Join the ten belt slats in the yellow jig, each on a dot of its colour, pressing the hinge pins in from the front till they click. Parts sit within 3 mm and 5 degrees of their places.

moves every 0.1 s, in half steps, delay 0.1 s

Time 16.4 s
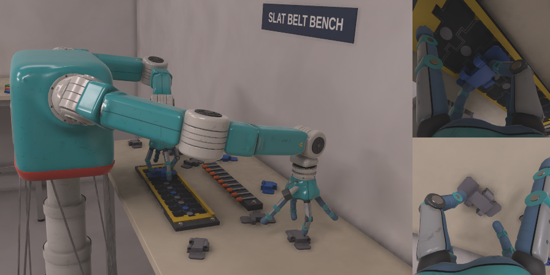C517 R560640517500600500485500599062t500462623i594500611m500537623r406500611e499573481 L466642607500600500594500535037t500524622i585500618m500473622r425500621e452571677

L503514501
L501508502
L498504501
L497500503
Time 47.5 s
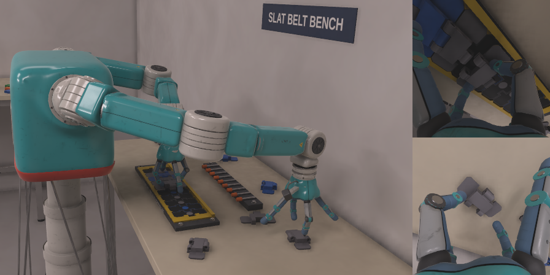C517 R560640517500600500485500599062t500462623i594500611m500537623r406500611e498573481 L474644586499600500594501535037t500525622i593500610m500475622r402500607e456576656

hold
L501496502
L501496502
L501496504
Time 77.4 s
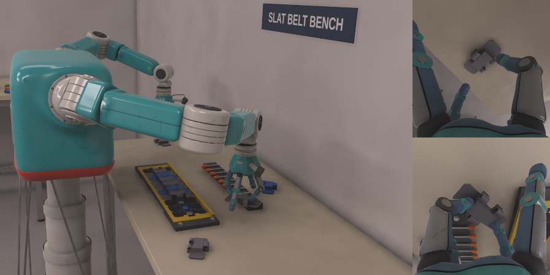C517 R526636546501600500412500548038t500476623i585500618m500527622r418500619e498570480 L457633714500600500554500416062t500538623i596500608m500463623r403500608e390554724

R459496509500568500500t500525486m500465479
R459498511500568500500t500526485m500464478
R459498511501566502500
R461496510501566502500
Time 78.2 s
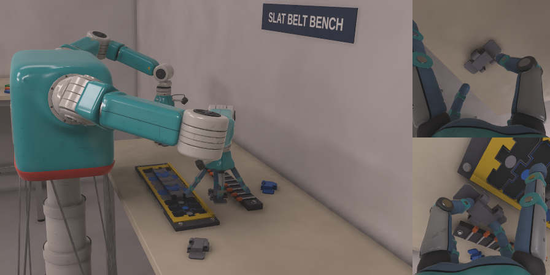C517 R509636551500600500493500600037t500477622i585500618m500528622r418500619e498573480 L457633714500600500554500416062t500538623i596500608m500463623r403500608e390554724

R461498510501568502500e502506508
R459498511500568500500
R458496513500568500500
R455498512500568500500
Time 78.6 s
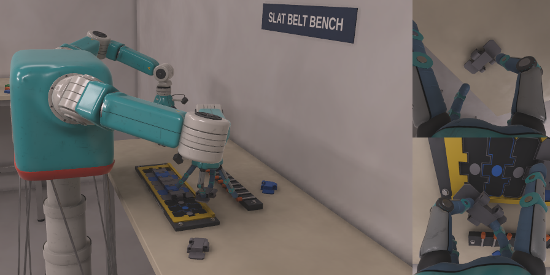C517 R501636553500600500541500591037t500477622i585500618m500528622r417500619e498574482 L457633714500600500554500416062t500538623i596500608m500463623r403500608e390554724

R454498512500568500500
R452500513501566502500
R456506514501560502500
R462512514500552500500
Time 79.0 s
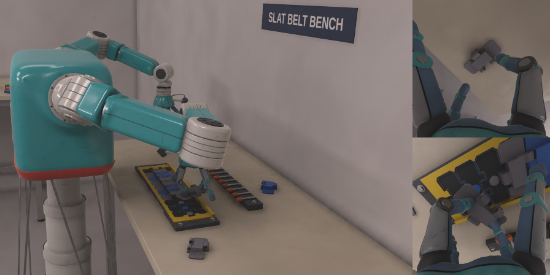C517 R491636556500600500579500561037t500477622i585500618m500528622r417500619e499579485 L457633714500600500554500416062t500538623i596500608m500463623r403500608e390554724

R473516506500536500500
R482514502500522500500
hold
R496500499
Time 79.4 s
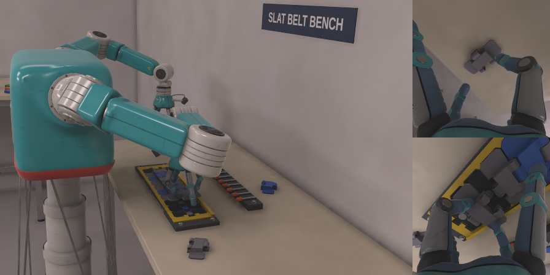C517 R485639558500600500593500536037t500477622i585500618m500528622r417500619e499584488 L457633714500600500554500416062t500538623i596500608m500463623r403500608e390554724

hold
R499498498
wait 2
Rt500525486i506500496m500463477r494500496
hold
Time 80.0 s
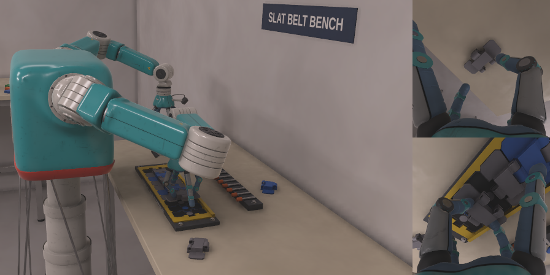C517 R485640558500600500593500536037t500477622i585500618m500528622r417500619e499584488 L457633714500600500554500416062t500538623i596500608m500463623r403500608e390554724

Rr494500496
Ri505500496r494500496
Ri505500495r495500496
Ri505500495r495500495
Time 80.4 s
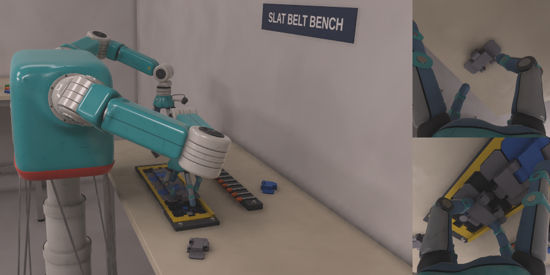C517 R485640558500600500593500536037t500477622i590500614m500527622r410500614e499584488 L457633714500600500554500416062t500538623i596500608m500463623r403500608e390554724

Ri505500495r495500495
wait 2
R496508501500502500500
R495516504
R495518506
R498514507
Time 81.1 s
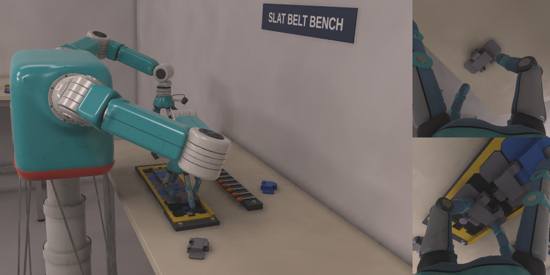C517 R484642559500600500594500535037t500477622i591500613m500527622r409500613e499586488 L457633714500600500554500416062t500538623i596500608m500463623r403500608e390554724

R498506507
R499500504
R501498502
R501498502
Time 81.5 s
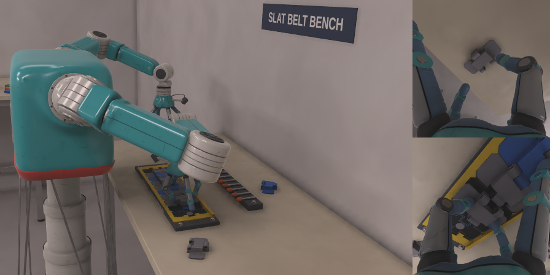C517 R484644560500600500594500535037t500477622i591500613m500527622r409500613e499587489 L457633714500600500554500416062t500538623i596500608m500463623r403500608e390554724

R501496502
R501496504
R499498509
R495500512
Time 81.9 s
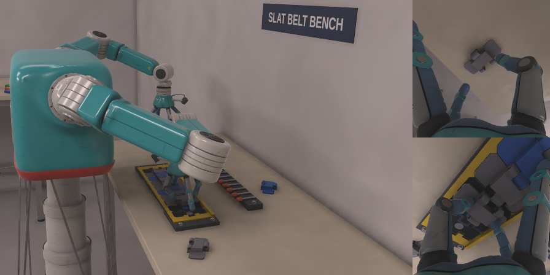C517 R484644560500600500594501535037t500476622i591500613m500527622r409500613e499587490 L457633714500600500554500416062t500538623i596500608m500463623r403500608e390554724

R495502510
R497502505
R497502505
R496502508
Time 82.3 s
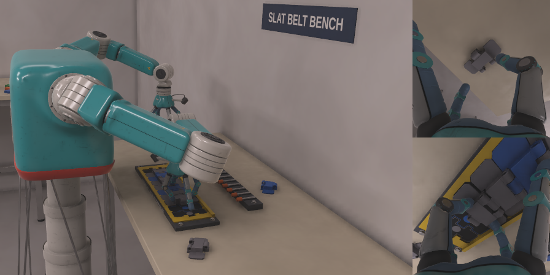C517 R484645562500600500594500535037t500477622i591500613m500527622r409500613e499588492 L457633714500600500554500416062t500538623i596500608m500463623r403500608e390554724

R497502505
R500502500
R500502500
R501500497
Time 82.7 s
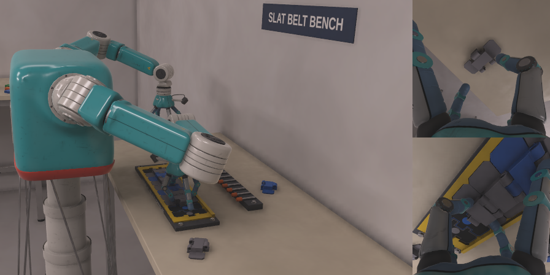C517 R483645563500600500594500535037t500476622i592500612m500527622r409500613e499589493 L457633714500600500554500416062t500538623i596500608m500463623r403500608e390554724

Ri505500495r495500495
hold
Ri505500495
Ri505500495r495500495
Rt500520491i504500497m500471485r496500497
Rt500507497i501500499m500489496r499500499
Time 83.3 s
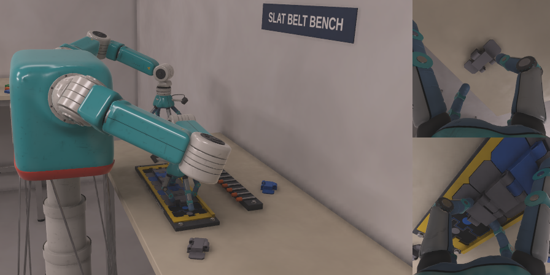C517 R483646563500600500594500535037t500476622i594500611m500527622r408500612e499589492 L457633714500600500554500416062t500538623i596500608m500463623r403500608e390554724

Rt500499500i499500501m500501500r501500501
R500498500t500498500m500502500
R500496500t500497500i498500502m500503500
Rt500497500i499500501m500504500
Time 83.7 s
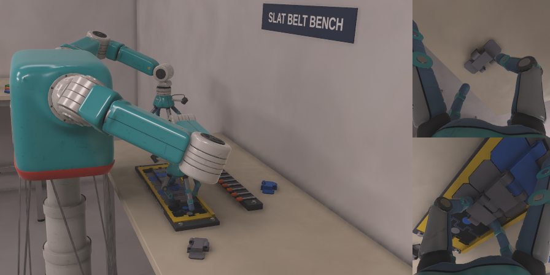C517 R484645563500600500594500535042t500474623i594500610m500529622r407500612e499589492 L457633714500600500554500416062t500538623i596500608m500463623r403500608e390554724

R497494499t500489500i501500499m500508500r498500499
R497494499i502500498r497500497
R497492499t500493500i502500498r497500497
R498492501i503500497r497500497
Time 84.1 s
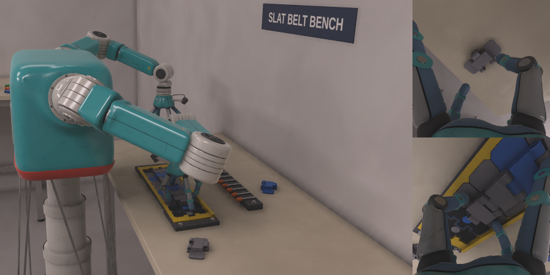C517 R484645562500600500594500535059t500463623i593500611m500536623r407500612e500589492 L457633714500600500554500416062t500538623i596500608m500463623r403500608e390554724

R500490500r498500498
R500482500
R502474499r496500496
R518466505499494498500
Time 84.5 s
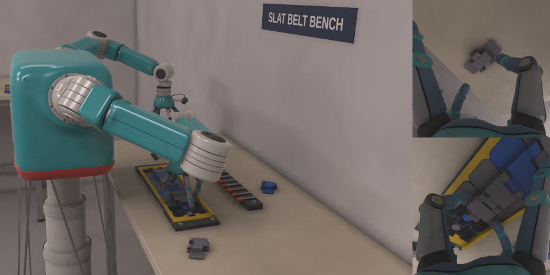C517 R484643563500600500594500535062t500462623i593500611m500537622r408500613e500588493 L457633714500600500554500416062t500538623i596500608m500463623r403500608e390554724

R540460513500486500500
R568466523500476500500
R587480530500470500500m500500501
R594488534500464500500
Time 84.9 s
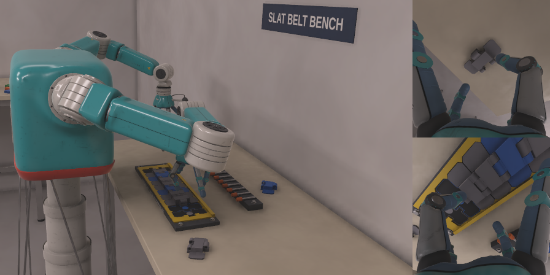C517 R492636565500600500590500544062t500462623i593500611m500537622r408500612e502582494 L457633714500600500554500416062t500538623i596500608m500463623r403500608e390554724

R599490534500458500500
R599492534502456499500
R599494534501456497500
R599494534499454498500e512482551
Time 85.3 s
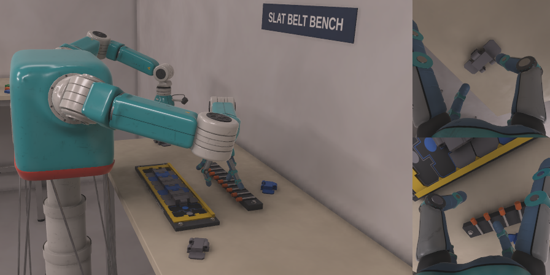C517 R514634572499600500574501568062t500462623i593500611m500538623r408500612e505579501 L457633714500600500554500416062t500538623i596500608m500463623r403500608e390554724

R599492534499454498500
R601492534499458498500
R596494531500462500500
R589494529502468499500
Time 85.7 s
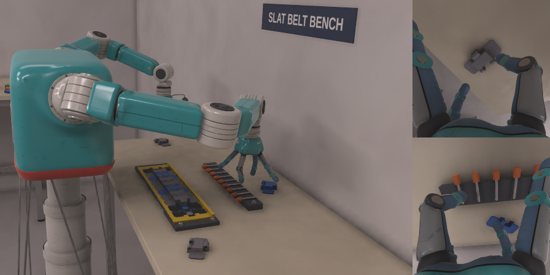C517 R535634580500600500548501588062t500462623i593500611m500538623r408500612e507576514 L457633714500600500554500416062t500538623i596500608m500463623r403500608e390554724

R575494525501474497500
R553494517499482498500
R532496509499490498500
R514496504
